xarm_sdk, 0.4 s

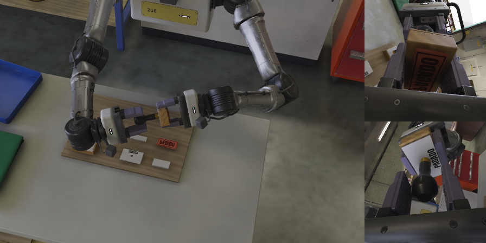R 653 49 276, -42 90 15, 31 30 -90, 42. L 627 108 287, 41 -90 -15, -49 -36 79, 45. Camera 1462 293 1372, -60 -9 -79, -22 97 5
right.set_servo_cartesian([653.0, 49.4, 276.3, -80.6, -23.8, 21.1])
right.set_gripper_position(383)
left.set_servo_cartesian([627.0, 107.6, 287.3, 100.7, -36.3, 18.0])
left.set_gripper_position(409)

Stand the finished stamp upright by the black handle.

right.set_servo_cartesian([653.1, 49.2, 276.4, -67.7, -66.7, 4.2])
left.set_servo_cartesian([626.9, 107.1, 287.4, 98.7, 7.4, 25.6])
left.set_gripper_position(319)
